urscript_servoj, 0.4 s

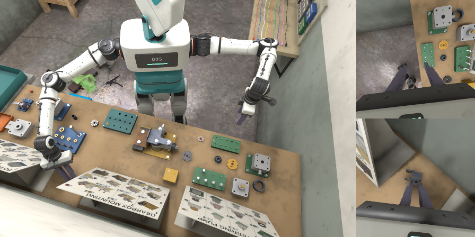R joints 68 63 -77 66 90 -55 -15, 600 -488 23, 41 11 -91, 26 -97 0, 20. L joints 119 75 -105 106 101 -101 101, 401 400 213, -1 0 -100, 94 -34 -1, 60. Torso joints 395. Base. Camera 853 30 1090, -47 6 -88, 8 100 2
servoj([1.1791, 1.0979, -1.3362, 1.1480, 1.5757, -0.9681, -0.2684]) # right
rq_move(216) # right
servoj([2.0702, 1.3061, -1.8264, 1.8477, 1.7617, -1.7592, 1.7646]) # left
rq_move(136) # left
set_torso([0.395])
set_base([0.000, 0.000, 0.0000])

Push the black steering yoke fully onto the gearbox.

servoj([1.3076, 1.1438, -1.2889, 1.2205, 1.5533, -1.1406, -0.2208]) # right
rq_move(254) # right
servoj([2.0672, 1.3082, -1.8283, 1.8499, 1.7591, -1.7548, 1.7641]) # left
set_torso([0.397])
set_base([0.000, 0.000, -0.0002])
